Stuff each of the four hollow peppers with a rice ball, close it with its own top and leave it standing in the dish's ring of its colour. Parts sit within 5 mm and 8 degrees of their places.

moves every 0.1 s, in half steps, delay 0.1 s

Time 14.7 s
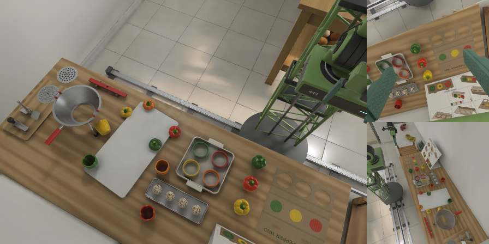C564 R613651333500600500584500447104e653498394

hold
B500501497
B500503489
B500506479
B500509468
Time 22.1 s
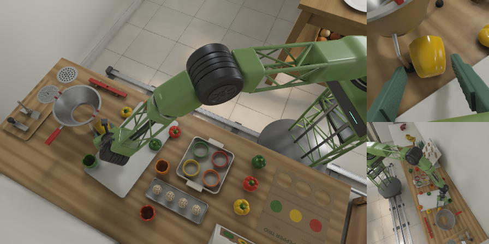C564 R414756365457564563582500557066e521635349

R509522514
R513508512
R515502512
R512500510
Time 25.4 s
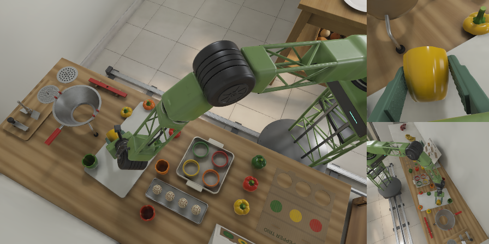C564 R429753354450561562578500563057e527623340

R542508451
R528512466
R520514478
R512516487
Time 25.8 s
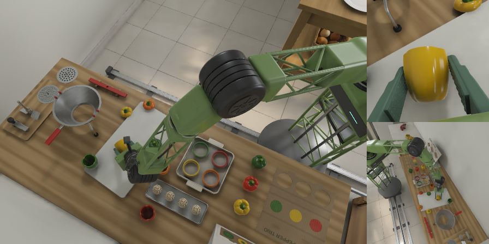C564 R436755346451562562578500562057e530623333

R506516494
R501508497
R500502500500500500516
hold
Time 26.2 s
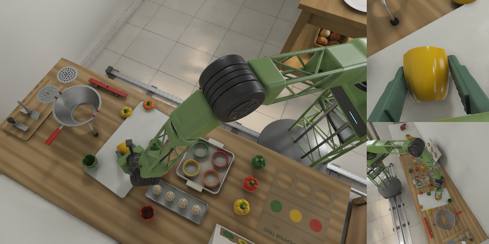C564 R437757345451562562578500562059e530624332

hold
hold
hold
hold
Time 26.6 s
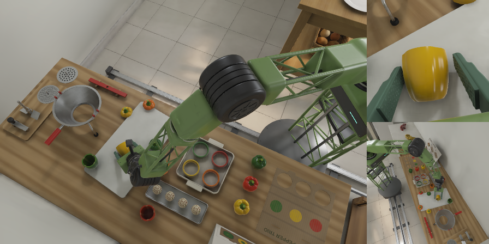C564 R437758345451562562578500562073e530624332

R502502499494500494500
R501504497485500486500
R501504497473500478500
R505506496465500472500
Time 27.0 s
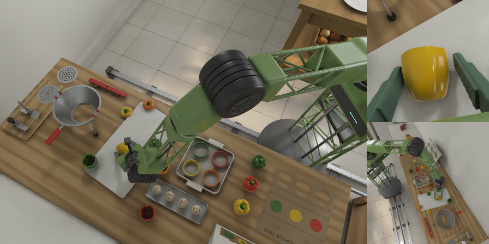C564 R437758345457572554578499562073e529621336

R505506496465500472500
R502504495467500473500
R502504493468500475500
R505504496469500477500
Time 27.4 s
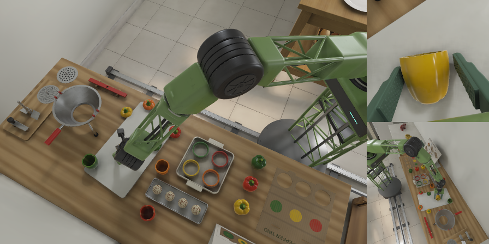C564 R438759344474590534578500562073e528615346

R505504496470500477500
R504502494470500477500
R504502494470498475500
R504502494468500475500
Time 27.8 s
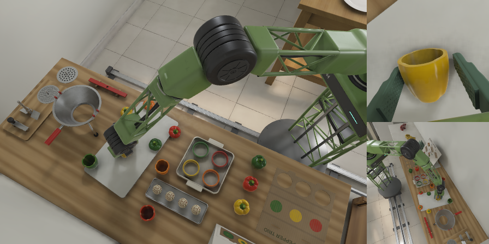C564 R439760343490599513578500562073e525616355

R506504494465500472500
R506502494464500470500
R504500494468500475500
R504500494477500483500
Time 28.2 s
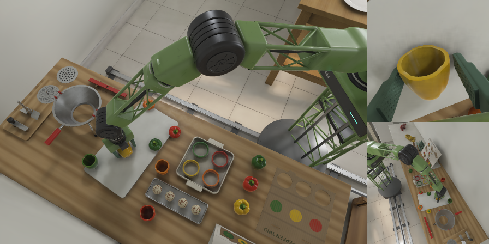C564 R440760341509599489578500562073e520622365

hold
R500500500497500497500
hold
R501500502
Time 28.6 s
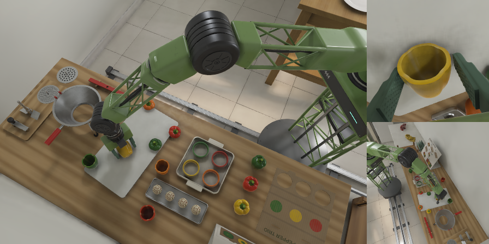C564 R440760341513598484578500562073e520624367

hold
R498500501497506499500
R496502501494510496500
R498504501494512496500
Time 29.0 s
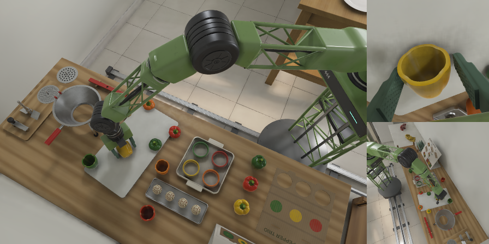C564 R440760341514597481581500559073e519625368

R499502498496512495500
R499500498497508497500
hold
hold
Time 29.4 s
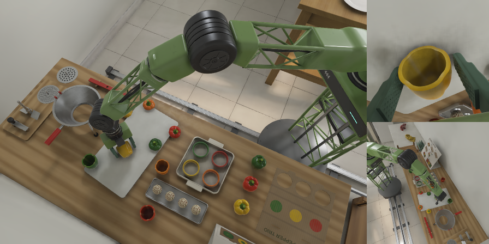C564 R440760341514597478584500554073e519625370

R499500498500500500481
hold
hold
hold
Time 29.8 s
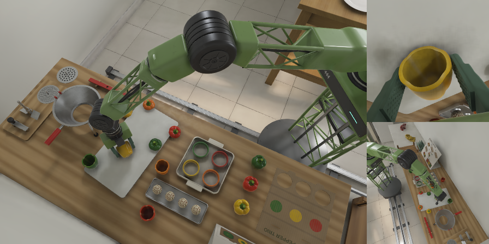C564 R440760341514597478584500554059e519626370

hold
hold
hold
R500500500500500500496
hold
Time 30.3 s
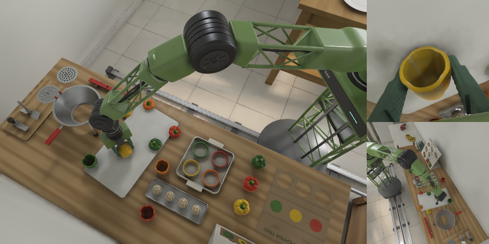C564 R440760341514597478584500554057e519626370

hold
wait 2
R502490499
R502484499500504500500
R502484499497514499500
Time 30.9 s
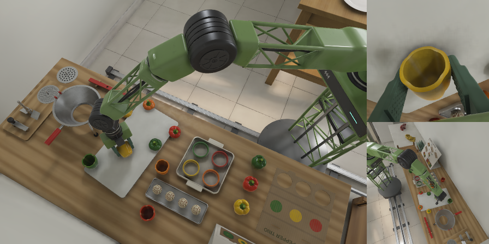C564 R440758341514597478585500553056e519624370

R500488500494522496500
R501490497492532490500
R501490496489542487500
R501492496488548485500
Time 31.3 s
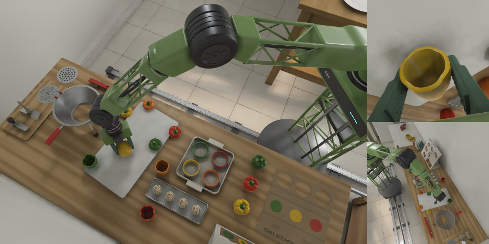C564 R440756340514594469595497532056e519622373

R501492496488550483500
R500494494487550481500
R500496494489550481500
R501496496488550479500
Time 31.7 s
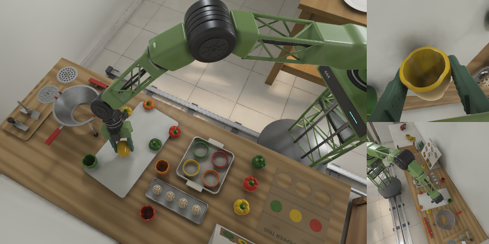C564 R440755339512589456599484495056e519622377

R501494496488550479500
R499494498487548477500
R501494496487548475500
R499496496487548475500
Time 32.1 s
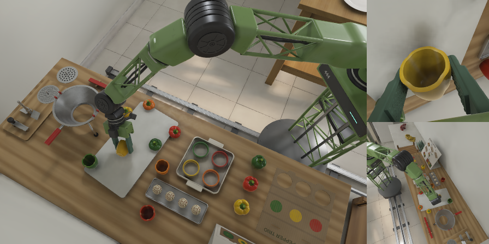C564 R440754338508583444586465462056e518622381

R499496496487546475500
R499496496486546473500
R499496496486546473500
R499496496485544471500
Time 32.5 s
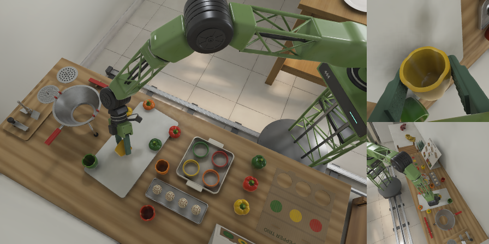C564 R440753337503575434558446440056e518622385

R499496496487544471500
R497496497487544469500
R497494499485544469500
R497498499485542469500
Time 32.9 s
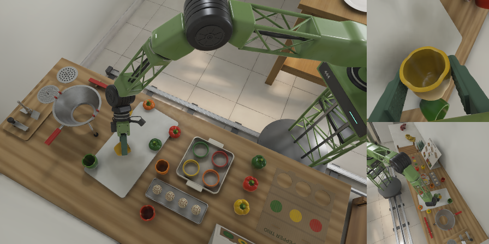C564 R439752336496568427521429433056e518622387

R497498499485542469500
R497496499484542467500
R497494499484542467500
R497498499484540467500
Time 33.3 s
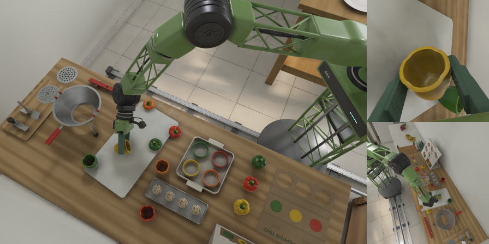C564 R439751336487561422482421441056e518621389

R497498499482540466500
R497498499482540466500
R497498499482540466500
R497496499482538466500
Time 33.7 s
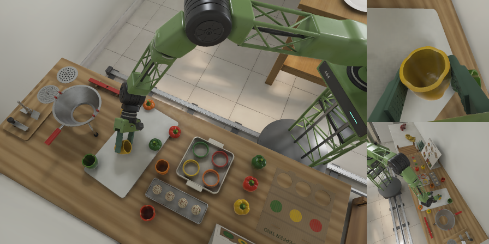C564 R438751336478555419446424463056e518621390

R496498501482538466500
R496498501480538467500
R498498501479538465500
R496498501479538465500
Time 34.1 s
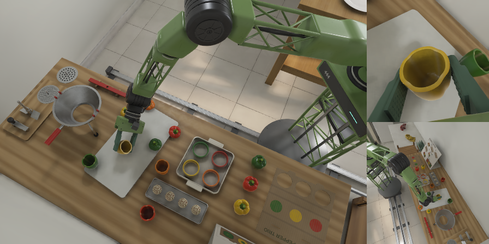C564 R437750336468549419421439494056e518621390

R496498501477538466500
R496498501478536468500
R498498501478536468500
R498498501477536466500
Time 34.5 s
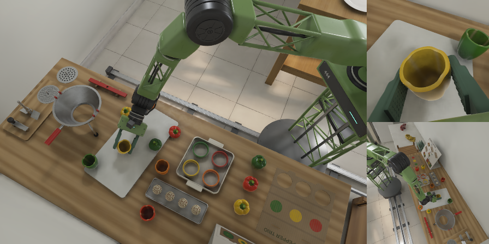C564 R437750336458545422411462526056e518620389

R496500501475536466500
R495498504476536468500
R497498503477534472500
R499498503482524479500
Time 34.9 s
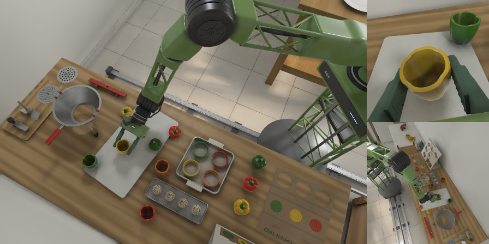C564 R436750337448543426416491554056e519618387

R499498503489516487500
R501498502495508493500
hold
hold
